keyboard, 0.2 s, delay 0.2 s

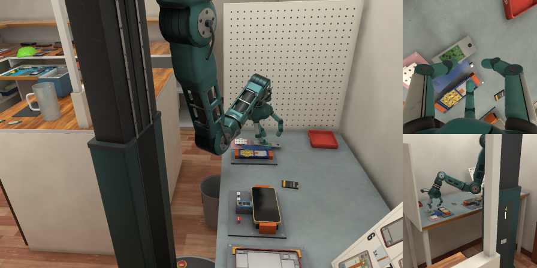R 241 563 1031, 38 93 -3, 38 -18 -91, 54, tips 0 -35 153, 30 17 152, -31 18 153. Base. Camera 629, -2 47 88, 100 4 0

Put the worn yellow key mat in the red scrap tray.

> a29 f3 s18 l5
